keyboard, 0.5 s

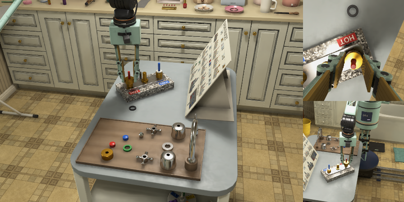R -115 673 1186, 0 100 0, -100 0 3, 39. Base. Camera 765, -1 56 83, 100 3 0

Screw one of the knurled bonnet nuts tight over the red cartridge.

> q4 z11
